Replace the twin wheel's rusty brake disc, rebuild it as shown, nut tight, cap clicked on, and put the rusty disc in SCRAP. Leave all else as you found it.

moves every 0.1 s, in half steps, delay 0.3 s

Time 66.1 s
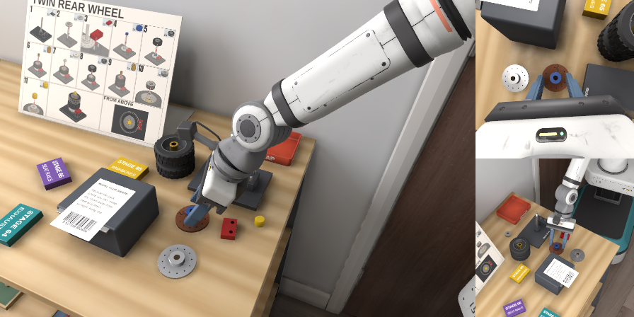C539 R487621357453588505511500599044e580509329

R482512434499492498500
R484512453
R491506475500498500500
hold
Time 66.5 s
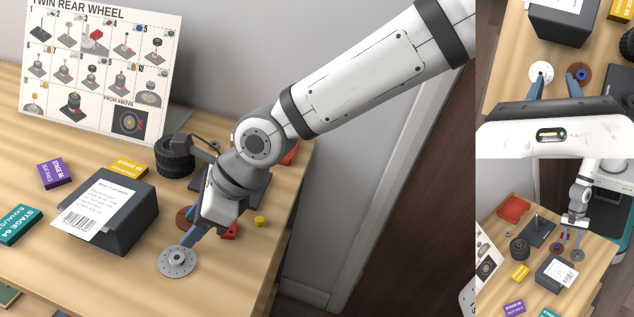C539 R486618341453588503505500600044e582506322

hold
hold
hold
hold
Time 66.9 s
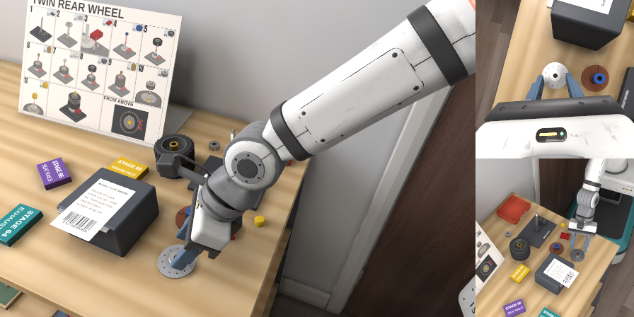C539 R483620335453588502503500600044e580507319

hold
R494512499
R488524500
R487526501
R491520501
